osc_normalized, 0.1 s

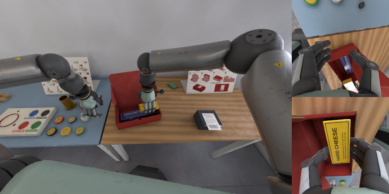R 497 56 133, 0 -1 -100, -92 -39 0, 50, tips 0 -37 145, 23 31 146, 0 31 147, -23 31 146. L 419 330 162, 18 0 -98, 98 -2 18, 50, tips 0 34 145, 23 -34 147, 0 -33 147, -23 -33 147. Base. Camera 133 14 632, 66 9 -75, 14 -99 0

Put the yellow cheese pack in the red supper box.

[0.027, 0.079, -0.103, 0.000, 0.000, 0.000, 0.45, 0.000, 0.000, 0.000, 0.000, 0.000, 0.000, 0.000, 0.000, 0.000, 0.000, 0.000, 0.000, 0.000, 0.000, 0.000, 0.000, 0.000, 0.000, 0.19, 0.000, 0.000, 0.000, 0.000, 0.000, 0.000, 0.000, 0.000, 0.000, 0.000, 0.000, 0.000, 0.000, 0.000, 0.000]
